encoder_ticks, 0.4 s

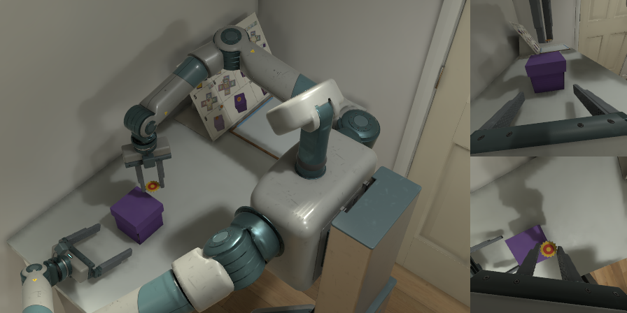R joints 100 7 -102 98 -82 79 123, 532 73 153, 0 -1 -100, -55 -84 1, 44. L joints 53 62 -81 88 -26 57 -106, 546 242 42, 0 -94 -34, -100 0 0, 128. Torso joints 697. Base. Camera -356 746 1431, 44 -52 -73, -77 -64 0
3182,2125,892,3169,1114,2943,3450,44,2654,2748,1129,3047,1750,2696,843,128,697,0,0,2048

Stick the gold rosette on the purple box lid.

3158,2031,896,3049,1109,2945,3390,34,2655,2748,1129,3048,1749,2694,845,128,697,0,0,2048
